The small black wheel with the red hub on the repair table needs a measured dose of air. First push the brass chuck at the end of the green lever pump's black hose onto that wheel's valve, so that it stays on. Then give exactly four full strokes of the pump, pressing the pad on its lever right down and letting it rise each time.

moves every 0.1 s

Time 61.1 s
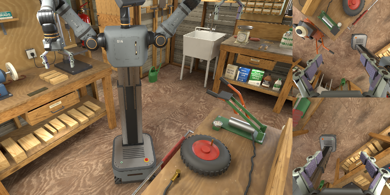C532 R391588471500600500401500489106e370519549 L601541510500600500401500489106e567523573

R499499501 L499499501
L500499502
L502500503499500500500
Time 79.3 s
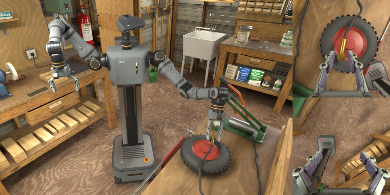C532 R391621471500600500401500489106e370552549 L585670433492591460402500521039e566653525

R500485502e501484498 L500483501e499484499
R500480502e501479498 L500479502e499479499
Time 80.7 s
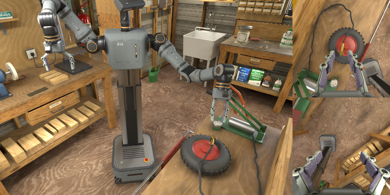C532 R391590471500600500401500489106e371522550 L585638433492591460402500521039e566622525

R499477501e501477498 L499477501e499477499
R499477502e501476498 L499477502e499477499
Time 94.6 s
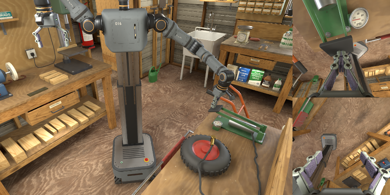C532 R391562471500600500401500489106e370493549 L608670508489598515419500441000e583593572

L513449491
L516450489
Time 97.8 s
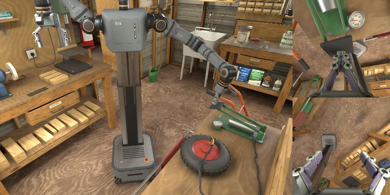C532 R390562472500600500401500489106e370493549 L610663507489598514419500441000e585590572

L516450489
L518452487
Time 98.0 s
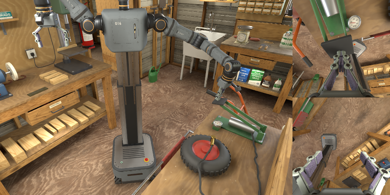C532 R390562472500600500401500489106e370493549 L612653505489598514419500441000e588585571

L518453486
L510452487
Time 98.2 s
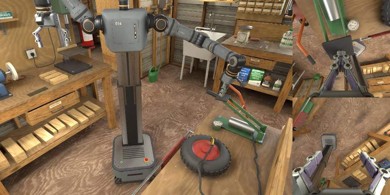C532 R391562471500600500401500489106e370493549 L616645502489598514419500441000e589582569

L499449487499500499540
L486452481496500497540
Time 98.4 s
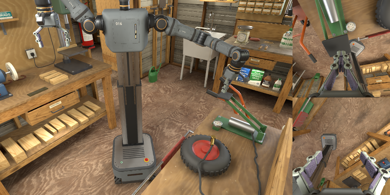C532 R392562471500600500401500489106e370493549 L615636499490599514419500441000e590579568

L478457475493500495540
L475469473492500494540
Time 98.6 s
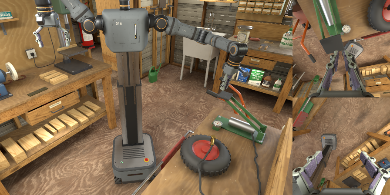C532 R391562471500600500401500489106e370493549 L611629494493599509419500441022e591575567

L478478475492500495540
L483487480494500496540
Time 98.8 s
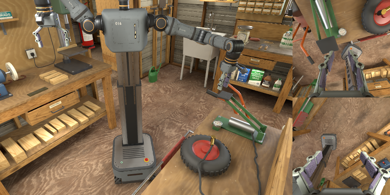C532 R391562471500600500401500489106e370493549 L607625489497600504419500441050e591576566

L488491485495500497540
L492494490497500498540
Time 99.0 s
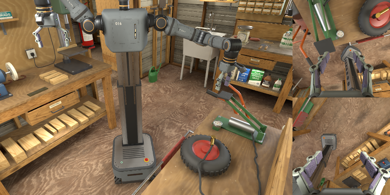C532 R391562471500600500401500489106e370493549 L605624486499600501419500441078e590578565

L495496495498500499534
L496497498
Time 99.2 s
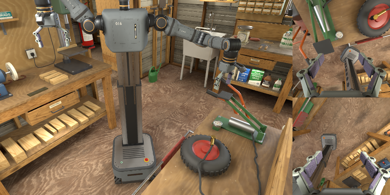C532 R391562471500600500401500489106e370493549 L604623485499600500419500441104e590579564

hold
hold
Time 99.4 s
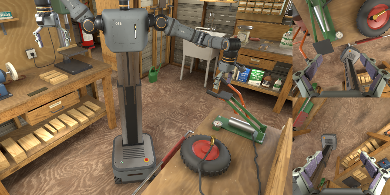C532 R391562471500600500401500489106e370493549 L604623485500600500419500441105e590580564

hold
hold
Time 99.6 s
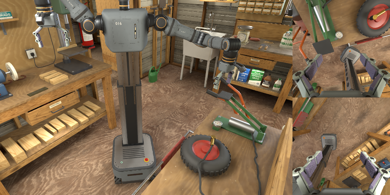C532 R391562471500600500401500489106e370493549 L604623485499600500419500441105e589580564

hold
hold
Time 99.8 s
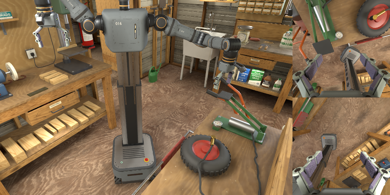C532 R391562471500600500401500489106e370493549 L604623485499600500419500441105e589580564

hold
L499499502
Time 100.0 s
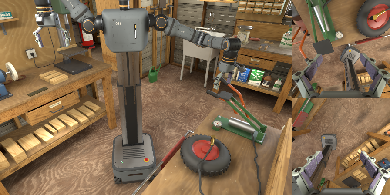C532 R391562471500600500401500489106e370493549 L604623485499600500419500441105e589580564

hold
hold
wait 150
done
